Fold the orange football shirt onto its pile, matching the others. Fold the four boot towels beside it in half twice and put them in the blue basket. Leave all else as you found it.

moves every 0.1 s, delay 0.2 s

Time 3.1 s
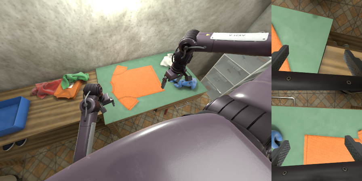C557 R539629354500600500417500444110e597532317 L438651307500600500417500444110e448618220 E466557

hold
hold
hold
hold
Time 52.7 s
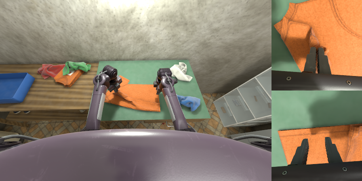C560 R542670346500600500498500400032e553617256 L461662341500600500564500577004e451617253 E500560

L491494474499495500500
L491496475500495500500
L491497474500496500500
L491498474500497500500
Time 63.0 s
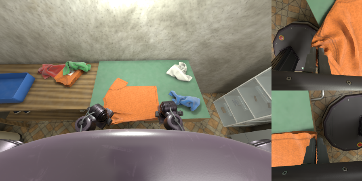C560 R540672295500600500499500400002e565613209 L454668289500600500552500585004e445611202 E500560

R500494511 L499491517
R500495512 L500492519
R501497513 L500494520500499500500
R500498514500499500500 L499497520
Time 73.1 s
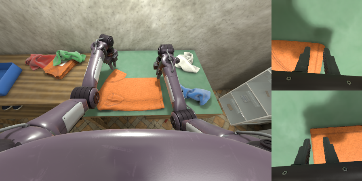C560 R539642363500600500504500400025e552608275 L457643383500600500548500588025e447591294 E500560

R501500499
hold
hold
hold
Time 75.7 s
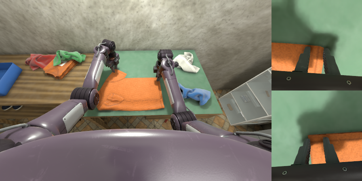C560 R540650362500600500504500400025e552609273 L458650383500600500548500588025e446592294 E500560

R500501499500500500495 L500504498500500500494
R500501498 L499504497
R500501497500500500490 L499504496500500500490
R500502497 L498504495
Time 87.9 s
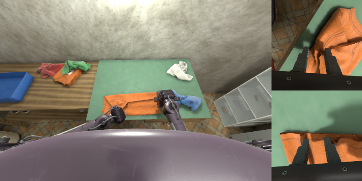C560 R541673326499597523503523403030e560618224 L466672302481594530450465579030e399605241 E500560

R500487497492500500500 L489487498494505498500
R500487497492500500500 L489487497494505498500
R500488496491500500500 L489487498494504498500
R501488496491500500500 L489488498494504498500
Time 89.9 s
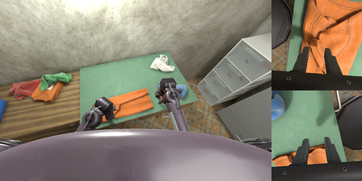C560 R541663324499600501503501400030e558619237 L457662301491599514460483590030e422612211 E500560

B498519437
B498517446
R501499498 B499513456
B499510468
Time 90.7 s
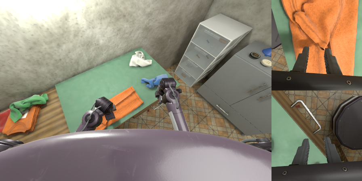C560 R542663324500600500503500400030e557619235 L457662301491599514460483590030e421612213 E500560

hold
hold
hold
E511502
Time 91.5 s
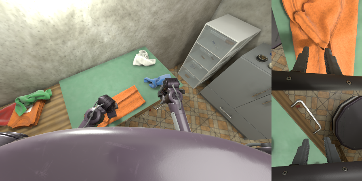C561 R550663320499600500494500400030e557619230 L464662305492599515469483594030e419611221 E505561

hold
hold
hold
hold
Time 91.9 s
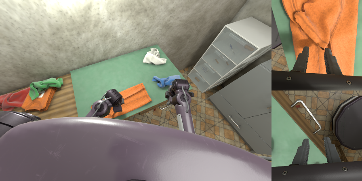C562 R556663316499600500486500401030e556619226 L469661308493599516476483596030e418611227 E510562

hold
R500499499500500500504 L500499500500501500504
R498499500500502500500 L502499505499503500500
R495498501500505500500 L505499511499506500500
R494498501500507500500 L506498515498508500500
R493498502500507500500 L507498517498510500500
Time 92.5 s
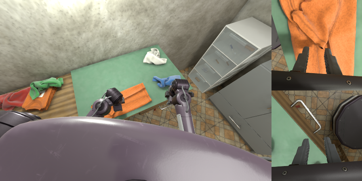C562 R555663317499600500481500402034e557619227 L471661311494599515483485597034e422613228 E510562

R492498502500508500500 L508498518498511500500
R491498502500508500500 L508498519497512500500
R490498502500509500500 L509498521497512500500
R490498502500510500500 L510499521497513500500
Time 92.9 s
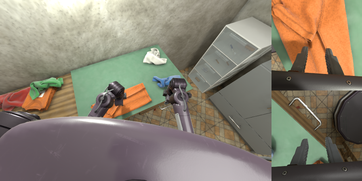C562 R552662318500600500471500404034e557619228 L474661319496599511497488599034e434617233 E510562

R490499502501510500500 L510499521497514500500
R489499502501510500500 L511499522497514500500
R488499502500511500500 L513498521497515500500
R488499502500511500500 L514498520497515500500
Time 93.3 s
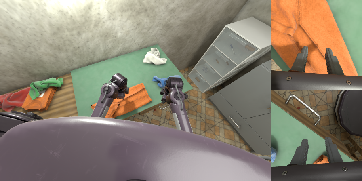C562 R546662319500600500455500411034e558619230 L479661330498600506521494598034e444619243 E510562

R487499502500511500500 L515499520497515499500
R487499503500512500500 L515499519497515499500
R487499503500512500500 L516499517497516500500
R486500502500511500500 L517500516498516500500
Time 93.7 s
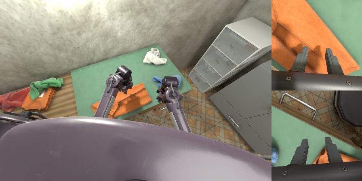C562 R542662320500600500441500419034e559618232 L485660338500600502541498591034e453618254 E510562

R486500502501511501500 L517500515499516499500
R487501502502511501500 L517501515499516499500
R487502502501511501500 L517503514499515499500
R488503502501511501500 L517504514500514499500
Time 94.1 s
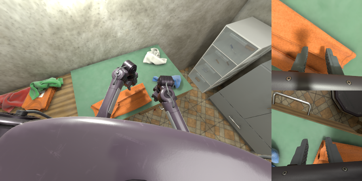C562 R536662321499600502428501430034e558618234 L492661345501600498562501578034e458615264 E510562

R487503502501510501500 L516504513500514499500
R488503502501510500500 L515504512499514499500
R488504501501509500500 L515504511499513499500
R489504501501508501500 L515504510500512499500
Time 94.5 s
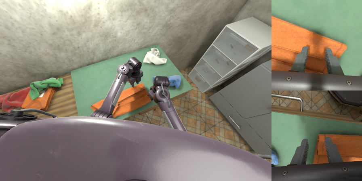C562 R530664323499600503417501445034e557618236 L500663352501600496579501561034e461612273 E510562

R490503501501508501500 L514504508500511499500
R491503501501508501500 L512504507500510499500
R492503500501506501500 L511504507500509499500
R493503500500505500500 L510503505500508499500
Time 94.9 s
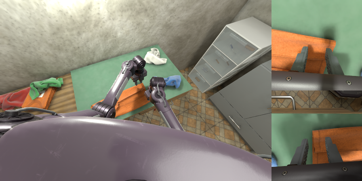C562 R525666323498600505411500455034e555618237 L506666356502600496588501547034e463608280 E510562

R496501500 L506501502500505499500
hold
R499499499
hold
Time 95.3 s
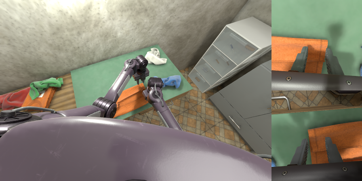C562 R524666324498600504409500458034e555618238 L508667357502600495591500541034e464606283 E510562

hold
hold
R500503499501500500503 L500503499
R499507499 L500507499
R499509499 L500509498
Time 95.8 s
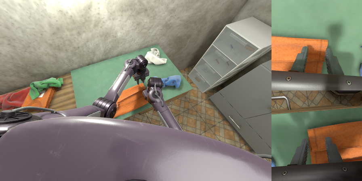C562 R524667324498600505409500458034e554618237 L509667357502600495591500541034e463606283 E510562

R498510499501501501500 L499510498499500500500
R498512499 L499511498
R499512499 L500510498
R499509499501500500500 L500509498
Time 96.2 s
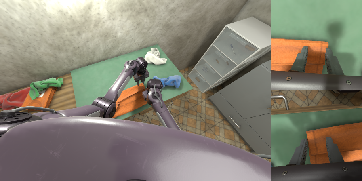C562 R523672324497600506409500459037e552618236 L509672357502600494591500541034e463606284 E510562

R499507499 L500508498500499500500
R499504499501500500497
R500501499500500500496
R500499499500500500509
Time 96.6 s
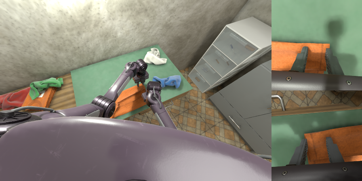C562 R523675324497600507409500459037e550618235 L509675356502600494591500542034e462606285 E510562

hold
hold
hold
hold
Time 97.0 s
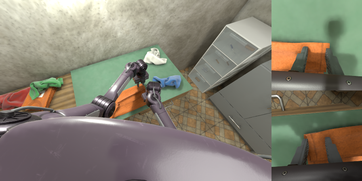C562 R523675324497600507409500459036e550618235 L509675356502600494591500542034e462606285 E510562

hold
R500500499 L500500499
R500501499 L500501499
R500502499 L500501499
R500502500 L500501499
L500501499
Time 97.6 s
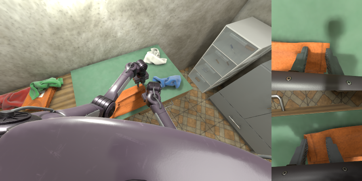C562 R523676324497600507409500459036e550618235 L509676356502600494591500542034e462605285 E510562

R500501499 L500501499
R499502499500500500493 L499501498500500500495
R498502499 L498501498
R497501498500500500490 L497502497499500500490
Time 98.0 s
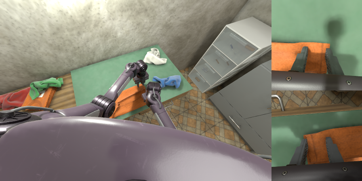C562 R523677324497600507409500459036e550618235 L509677356502600494591500542034e462605286 E510562

R496502498 L497502497
R496502498500500500490 L497502497500500500492
R497502497500500500490 L496503497
R497503497500500500490 L496503497500500500494
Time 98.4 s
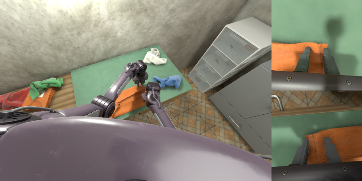C562 R521677324497600507409500459026e550618235 L508677356503600494591500542018e461606285 E510562

R497503497500500500490 L496503497
R496503497 L496504497499500500496
R496503497 L495504496
R497503497499500500492 L495503496500500500495
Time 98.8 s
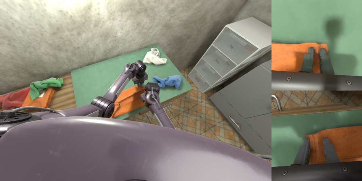C562 R521677324497600507409501459022e550618235 L507677356503600494591500542006e461606285 E510562

R496503497499500501492 L495503497
L496504497
R498503497 L496504497
R498503497
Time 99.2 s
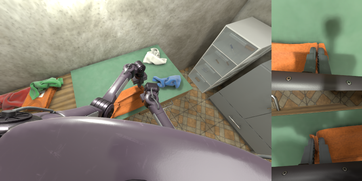C562 R519676323497600507409500459008e549618235 L506677355503600495591499542004e460607284 E510562

hold
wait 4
Le497495510
Le495491516
Le495490517
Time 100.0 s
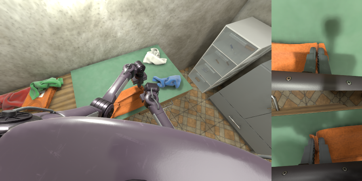C562 R519676323497600507409500459008e549618235 L506677355503600495591499542004e460607285 E510562

Le495490517
Le495489518
Le496487518
Le496486518
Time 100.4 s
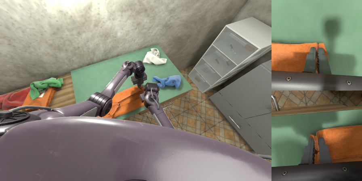C562 R519676323497600507409500459008e549618235 L506677355503600495591499542004e457603291 E510562

Le496486518
Le497485518
Le498485516
Le499485515
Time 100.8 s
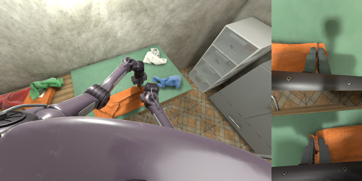C562 R519677323497600507409500459008e549618235 L506677355503600495591499542004e455597299 E510562

Le499486514
L497503498e501486513
Le502486512
Le502486511
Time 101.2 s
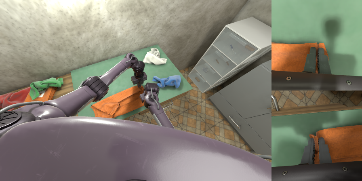C562 R519676323497600507409500459008e549618235 L506677355503600494591499542004e454591304 E510562

Le503486510
Le503486509
Le504487509
Le504488508
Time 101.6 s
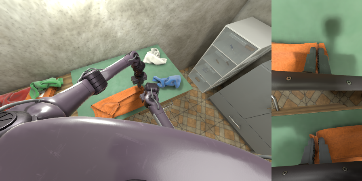C562 R519677323497600507409500459008e549618235 L506677355503600494591499542004e454585309 E510562

Le505488507
Le505489506
hold
Re504501498
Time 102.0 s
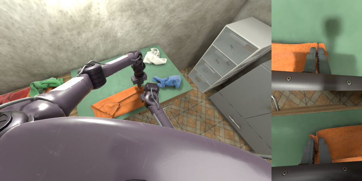C562 R519677323497600507409500459008e549618235 L506677355503600494591500542004e454580312 E510562

hold
hold
Re504500499
hold
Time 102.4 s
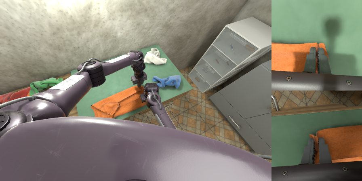C562 R519676323497600507409500459008e551618234 L506677355503600494591499542004e454579312 E510562

R500503497500500500500
Re503500503
hold
R500500498500500499500 L497501498500500500500
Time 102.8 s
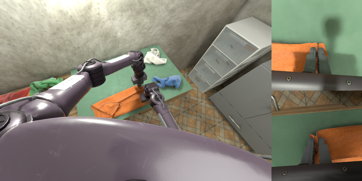C562 R519676323497600508409500459008e553618234 L506677355503600494591499542004e454579312 E510562

R499496497500500498500 L496496497501500499500e491497503
R499491498500499497500 L495492497501500498500
R498487498501499496500 L496487497501500496500
R498485497502500496500 L496485496501500496500
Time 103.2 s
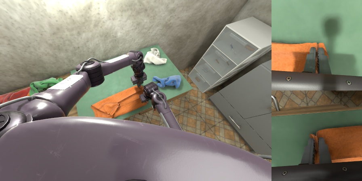C562 R519675322499600508409502459008e555618235 L505676354504600495591498542004e450579313 E510562

R497484497502500496500 L495484496502500496500
R497484497502500495500 L495484497502500495500
R496485496502500494500 L494484497502500495500
R495485496502500494500 L494484496502500494500
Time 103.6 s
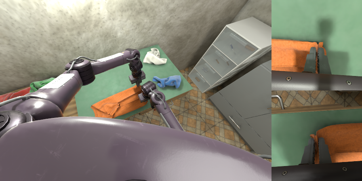C562 R518668321507599511410511458008e559618237 L503669353511599497590491542004e439578313 E510562

R494485496502500494500 L493485495502500494500
R493485496503500494500e502499511 L492485495503500494500
R493486495503500495500e501498511 L492485495503500494500
R492486495502500495500 L492486495502500494500
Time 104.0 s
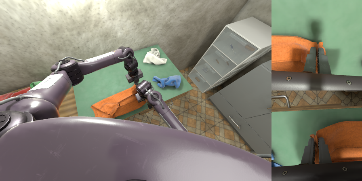C562 R515662320515598514411519459008e563617241 L500663352519598500589483541004e426578311 E510562

R491487495502500495500 L491487495502500494500
R490489495502500495500 L491489495502500495500
R491490495502500495500 L492490495502500495500
R492492495502500496500 L493491495502500496500
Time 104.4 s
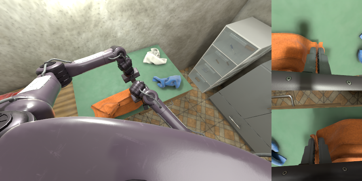C562 R511656318524596518413529460007e563616247 L496657350528596504587473540004e416577307 E510562

R494493496502500497500 L493492496502500496500
R497495497501500498500 L496495497
hold
L501499499
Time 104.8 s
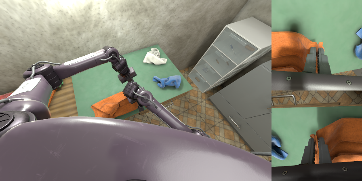C562 R508653317528594520415534461007e563615250 L493653349533594507586467540004e409576304 E510562

R501500499
hold
hold
hold
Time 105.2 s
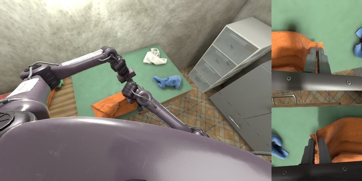C562 R508653317528594520415534460007e563615250 L493653349533594506586467540004e409576304 E510562

B498504500
B492512500
B483523500
L497498497501500499500 B476534500
B471542500
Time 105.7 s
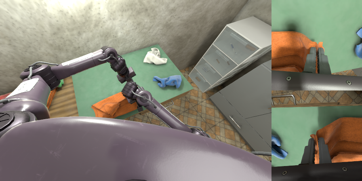C562 R507653316528594520415534460007e559615248 L492654348533594506586468540004e405576302 E510562

B467547500
B465550500
B465550499
B467547499
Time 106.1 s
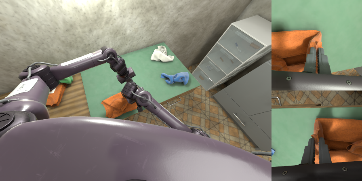C562 R508653316528594520415534460007e563615250 L493653348533594507586467539004e409576304 E510562

B470543500
B475536500
B482527500
B489516500
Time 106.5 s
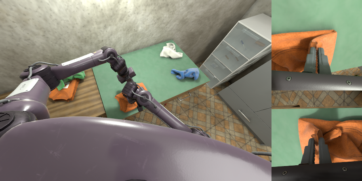C562 R509653317529594520415535461007e564615251 L494653349534594507586466539004e410576304 E510562

hold
hold
hold
hold
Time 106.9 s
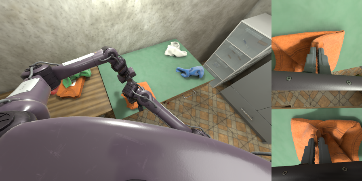C562 R509653317529594520415535461007e565615250 L494653349534594507586467539004e411577305 E510562

hold
hold
hold
hold
